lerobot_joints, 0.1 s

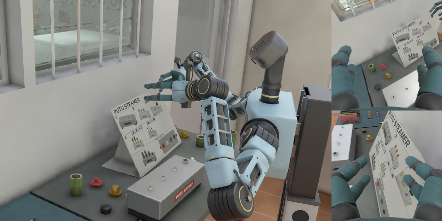R joints 33 52 13 92 -77 100 -134, 494 -342 302, 39 77 -51, 90 -45 0, 62, tips 19 -39 131, 19 39 131, -19 39 131, -19 -39 131. L joints 29 72 27 140 -78 71 -82, 382 194 445, 73 -60 -33, -68 -71 -20, 112, tips 19 66 131, 19 -66 131, -19 -66 131, -19 66 131. Torso joints 649. Base. Camera 119 1395 826, 20 -92 -33, -97 -23 7
{"right_j1.pos": 33.2, "right_j2.pos": 52.2, "right_j3.pos": 13.0, "right_j4.pos": 92.3, "right_j5.pos": -76.9, "right_j6.pos": 99.6, "right_j7.pos": -133.8, "right_grip.pos": 55, "right_thumb_x.pos": 18.6, "right_thumb_y.pos": -39.2, "right_thumb_z.pos": 130.9, "right_index_x.pos": 18.6, "right_index_y.pos": 38.7, "right_index_z.pos": 131.1, "right_middle_x.pos": -18.6, "right_middle_y.pos": 38.7, "right_middle_z.pos": 131.1, "right_ring_x.pos": -18.6, "right_ring_y.pos": -38.7, "right_ring_z.pos": 131.1, "left_j1.pos": 28.9, "left_j2.pos": 72.1, "left_j3.pos": 27.0, "left_j4.pos": 140.0, "left_j5.pos": -78.3, "left_j6.pos": 71.0, "left_j7.pos": -81.5, "left_grip.pos": 100, "left_thumb_x.pos": 18.6, "left_thumb_y.pos": 66.1, "left_thumb_z.pos": 131.0, "left_index_x.pos": 18.6, "left_index_y.pos": -66.2, "left_index_z.pos": 131.0, "left_middle_x.pos": -18.6, "left_middle_y.pos": -66.2, "left_middle_z.pos": 131.0, "left_ring_x.pos": -18.6, "left_ring_y.pos": 66.2, "left_ring_z.pos": 131.0, "t1.pos": 648.5, "forward.pos": 0.0, "left.pos": 0.0, "turn_left.pos": 0.0}

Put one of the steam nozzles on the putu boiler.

{"right_j1.pos": 33.9, "right_j2.pos": 52.5, "right_j3.pos": 12.4, "right_j4.pos": 91.5, "right_j5.pos": -76.9, "right_j6.pos": 100.0, "right_j7.pos": -133.8, "right_grip.pos": 55, "right_thumb_x.pos": 18.6, "right_thumb_y.pos": -39.9, "right_thumb_z.pos": 130.8, "right_index_x.pos": 18.6, "right_index_y.pos": 39.1, "right_index_z.pos": 131.1, "right_middle_x.pos": -18.6, "right_middle_y.pos": 39.1, "right_middle_z.pos": 131.1, "right_ring_x.pos": -18.6, "right_ring_y.pos": -39.1, "right_ring_z.pos": 131.1, "left_j1.pos": 28.9, "left_j2.pos": 72.1, "left_j3.pos": 27.1, "left_j4.pos": 140.0, "left_j5.pos": -78.3, "left_j6.pos": 71.0, "left_j7.pos": -81.5, "left_grip.pos": 100, "left_thumb_x.pos": 18.6, "left_thumb_y.pos": 66.1, "left_thumb_z.pos": 131.0, "left_index_x.pos": 18.6, "left_index_y.pos": -66.2, "left_index_z.pos": 131.0, "left_middle_x.pos": -18.6, "left_middle_y.pos": -66.2, "left_middle_z.pos": 131.0, "left_ring_x.pos": -18.6, "left_ring_y.pos": 66.2, "left_ring_z.pos": 131.0, "t1.pos": 648.6, "forward.pos": 0.0, "left.pos": 0.0, "turn_left.pos": 0.0}
